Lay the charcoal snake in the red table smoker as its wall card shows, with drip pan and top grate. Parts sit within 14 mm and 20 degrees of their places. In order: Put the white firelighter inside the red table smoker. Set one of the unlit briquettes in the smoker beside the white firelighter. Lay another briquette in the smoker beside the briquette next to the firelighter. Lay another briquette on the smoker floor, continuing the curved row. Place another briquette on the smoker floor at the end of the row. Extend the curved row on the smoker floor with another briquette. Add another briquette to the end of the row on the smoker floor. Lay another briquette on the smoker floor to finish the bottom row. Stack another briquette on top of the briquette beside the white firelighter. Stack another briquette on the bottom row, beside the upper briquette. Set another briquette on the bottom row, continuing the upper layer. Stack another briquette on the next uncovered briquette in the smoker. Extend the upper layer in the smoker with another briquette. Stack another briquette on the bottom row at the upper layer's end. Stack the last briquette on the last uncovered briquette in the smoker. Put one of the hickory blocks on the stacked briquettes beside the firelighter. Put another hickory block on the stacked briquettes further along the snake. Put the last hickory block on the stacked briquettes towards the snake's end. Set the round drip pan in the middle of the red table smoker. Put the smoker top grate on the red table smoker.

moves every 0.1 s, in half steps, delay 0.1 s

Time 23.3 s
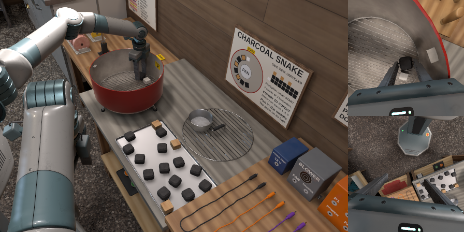C544 R450649342500600500499500600128e464597263 L463735568500600500548500588054e400640526

L513434486
L517408471500500500500
L527396449
L535398430500502500500
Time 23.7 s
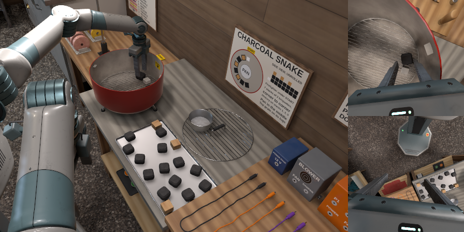C544 R450649342500600500499500600128e464597263 L465723564500600501548499588054e394637527

L544406415499506502500
L549416404497510501500
L552428394497512501500
L552438387497514501500e499476497
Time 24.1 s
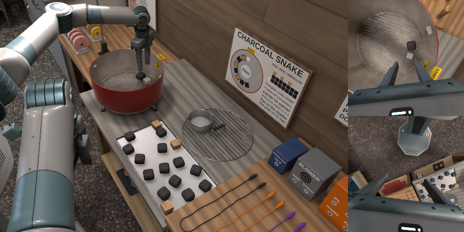C544 R450649342500600500499500600128e464597263 L472706550500600501551499586054e394634527

L553448381497516501500
L554458378497516501503
L554476373497516501500
L554494373497516501500
